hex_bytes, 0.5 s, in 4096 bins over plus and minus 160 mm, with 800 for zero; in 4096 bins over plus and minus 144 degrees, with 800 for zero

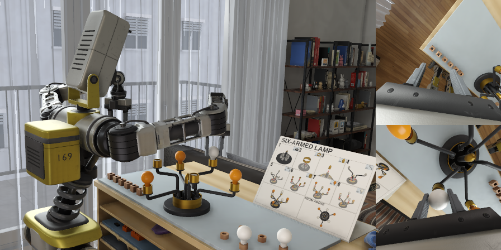R 113 403 1566, -2 100 -1, -98 -2 -19, 44. L -300 345 1786, 0 100 0, 93 0 -38, 60. Base. Camera 613, 1 18 98, 100 -3 0

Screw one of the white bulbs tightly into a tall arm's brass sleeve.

8008008008018007F277B800800800800800800740800800800
